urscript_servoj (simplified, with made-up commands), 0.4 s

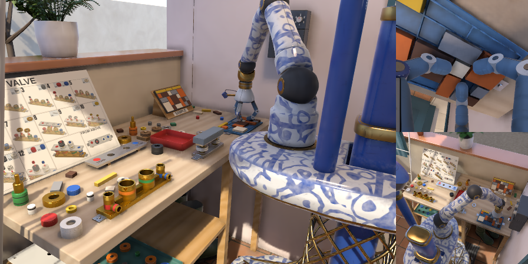R joints 52 40 1 101 -1 39 42, 361 -369 801, 0 0 -100, -3 -100 0, 32, tips 0 -24 132, 21 12 132, -21 12 132. Torso joints 486. Base. Camera -123 893 1193, 47 -82 -32, -86 -50 3
servoj([0.8989, 0.6956, 0.0186, 1.7644, -0.0238, 0.6797, 0.7365])
rq_move(198)
set_thumb([0.000, -0.024, 0.132])
set_index([0.021, 0.012, 0.132])
set_middle([-0.021, 0.012, 0.132])
set_torso([0.486])
set_base([0.000, 0.000, 0.0000])

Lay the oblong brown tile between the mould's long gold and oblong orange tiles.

servoj([0.9053, 0.8210, 0.1152, 1.4130, -0.1113, 0.9174, 0.4251])
rq_move(196)
set_thumb([0.000, -0.025, 0.132])
set_middle([-0.020, 0.011, 0.133])
